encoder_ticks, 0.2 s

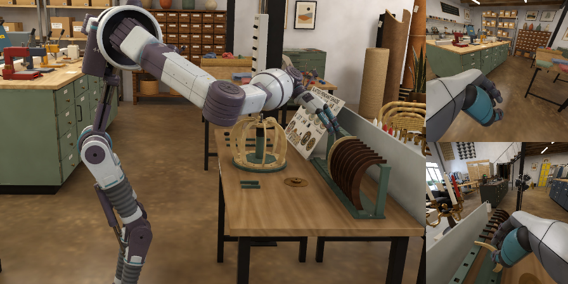R joints 66 55 -56 104 17 -109 144, 739 -480 1034, 54 -20 -82, -24 -97 7, 14, tips 21 41 153, 34 75 155, 9 75 155. L joints 95 107 -101 130 28 -91 162, 403 721 1061, 52 33 -79, 47 -88 -5, 14, tips 22 -41 153, 34 -75 155, 9 -75 154. Torso joints 531. Base. Camera -136 -1840 1437, 28 92 -29, 96 -28 2
2794,2676,1412,3233,2244,807,3692,14,21,41,153,34,75,155,9,75,155,3130,3263,904,3524,2371,1012,3895,14,22,-41,153,34,-75,155,9,-75,154,531,0,0,2048

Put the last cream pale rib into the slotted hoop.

2797,2665,1414,3201,2237,789,3704,13,21,42,153,34,75,155,8,75,155,3130,3264,904,3524,2370,1013,3895,13,22,-41,153,33,-75,155,8,-74,154,531,0,0,2048
